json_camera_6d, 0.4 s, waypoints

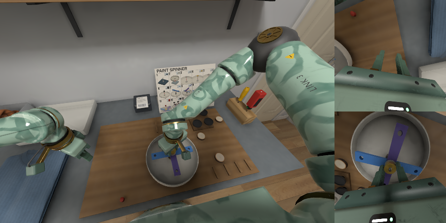R 23 174 501, 1 68 73, -77 47 -43, 31. L -320 172 431, 0 68 73, -95 -23 22, 32. Base. Head -12 47. Camera 602, 0 -68 -73
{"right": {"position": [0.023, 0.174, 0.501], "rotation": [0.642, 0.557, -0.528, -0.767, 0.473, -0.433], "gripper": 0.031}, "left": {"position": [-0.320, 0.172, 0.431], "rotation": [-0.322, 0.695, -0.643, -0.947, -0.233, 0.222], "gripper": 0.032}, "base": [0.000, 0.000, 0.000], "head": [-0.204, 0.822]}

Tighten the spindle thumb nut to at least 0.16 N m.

{"right": {"position": [0.022, 0.175, 0.501], "rotation": [-0.233, 0.710, -0.664, -0.972, -0.168, 0.162], "gripper": 0.018}, "left": {"position": [-0.320, 0.173, 0.431], "rotation": [-0.322, 0.695, -0.643, -0.947, -0.233, 0.222], "gripper": 0.032}, "base": [0.000, 0.000, 0.000], "head": [-0.203, 0.822]}
